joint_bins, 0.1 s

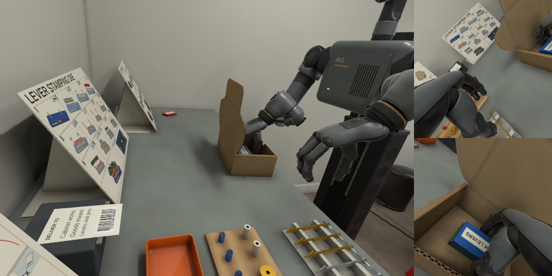R joints 14 15 -49 112 -13 -94 64, 491 -37 34, 0 0 -100, 98 -21 0, 64, tips 16 7 124, 27 87 125, 6 87 125, -16 87 121. L joints 2 58 0 129 58 -74 11, 507 293 156, 1 0 -100, -91 42 -1, 57, tips 17 -10 124, 27 -83 125, 6 -83 125, -16 -84 121. Torso joints 642. Base. Camera 898 575 369, -35 -86 -38, -94 33 11

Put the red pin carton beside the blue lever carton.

128 128 128 129 128 127 127 171 128 128 128 128 128 128 128 128 128 128 128 128 128 128 128 128 128 128 128 152 128 128 128 128 128 128 128 128 128 128 128 128 128 128 128 128
